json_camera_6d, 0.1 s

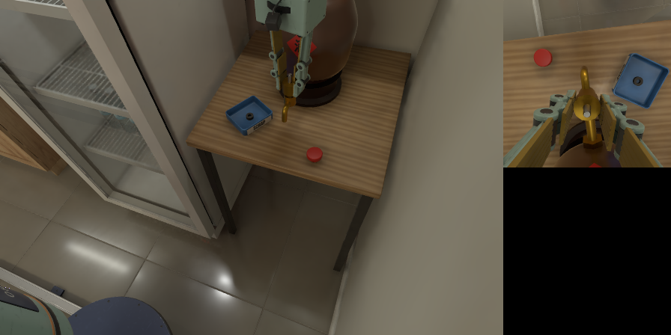R 94 -210 787, 9 56 82, -79 -46 40, 36. Base. Camera 720, -9 -56 -83
{"arm": {"position": [0.094, -0.210, 0.787], "rotation": [-0.600, 0.692, -0.401, -0.794, -0.456, 0.401], "gripper": 0.036}, "base": [0.000, 0.000, 0.000]}

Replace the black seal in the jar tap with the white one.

{"arm": {"position": [0.094, -0.211, 0.785], "rotation": [-0.599, 0.693, -0.402, -0.796, -0.455, 0.400], "gripper": 0.026}, "base": [0.000, 0.000, 0.000]}
